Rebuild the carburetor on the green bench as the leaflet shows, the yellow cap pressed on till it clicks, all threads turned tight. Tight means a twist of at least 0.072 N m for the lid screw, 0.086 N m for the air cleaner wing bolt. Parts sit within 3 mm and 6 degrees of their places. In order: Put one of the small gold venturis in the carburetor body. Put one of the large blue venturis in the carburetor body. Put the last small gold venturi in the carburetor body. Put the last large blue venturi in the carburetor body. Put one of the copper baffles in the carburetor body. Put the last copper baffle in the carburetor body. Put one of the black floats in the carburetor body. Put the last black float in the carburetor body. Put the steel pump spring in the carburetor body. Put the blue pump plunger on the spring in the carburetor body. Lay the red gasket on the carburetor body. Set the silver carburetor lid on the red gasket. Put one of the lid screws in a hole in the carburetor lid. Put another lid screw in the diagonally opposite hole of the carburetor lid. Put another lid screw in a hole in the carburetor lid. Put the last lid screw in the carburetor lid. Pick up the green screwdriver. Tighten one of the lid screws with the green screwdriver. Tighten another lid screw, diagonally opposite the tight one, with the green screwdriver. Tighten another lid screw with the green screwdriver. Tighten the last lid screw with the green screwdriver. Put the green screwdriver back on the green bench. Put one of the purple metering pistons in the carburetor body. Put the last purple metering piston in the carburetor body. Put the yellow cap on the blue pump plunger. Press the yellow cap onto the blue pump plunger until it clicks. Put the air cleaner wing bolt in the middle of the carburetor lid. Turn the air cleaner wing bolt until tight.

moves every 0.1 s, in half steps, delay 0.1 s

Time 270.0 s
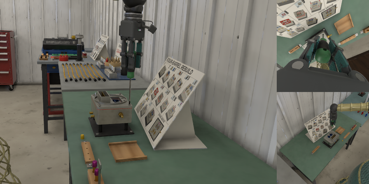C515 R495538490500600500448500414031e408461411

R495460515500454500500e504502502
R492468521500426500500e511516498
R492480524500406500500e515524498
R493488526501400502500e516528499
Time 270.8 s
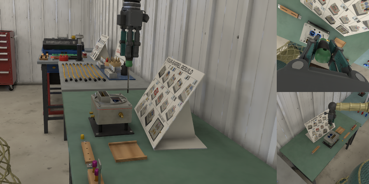C515 R493528500500600500562500421031e413469411

R491494527500396500500e518528506
R492494529501396502500e519530507
R492494529501398502500e517526508
R491498527500398500500e517528508
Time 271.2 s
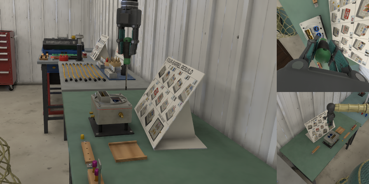C515 R491527506500600500599500488031e417475413

R491496527500396500500e515524509
R492496529501396502500e516526511
R492498529501398502500e516524514
R491500527500398500500e515524512
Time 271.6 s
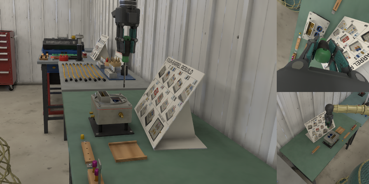C515 R489526512500600500579500561031e420481415

R491500527500396500500e515524512
R490500530501396502500e516526514
R490502530501398502500e515524517
R491502527500398500500e514524515
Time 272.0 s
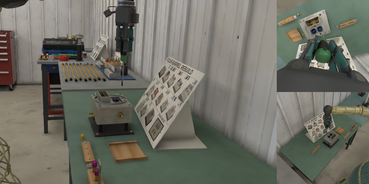C515 R487527518500600500514500599031e424486419

R491506527500398500500e514526515
R492510529501402502500e515528517
R491516527501420502500e512526511
R494526520500446500500e510522508
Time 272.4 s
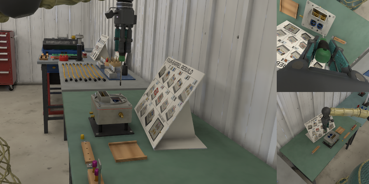C515 R485528524500600500443500582031e427491422

R496524512500472500500
R499512506500490500500
R498504501
hold
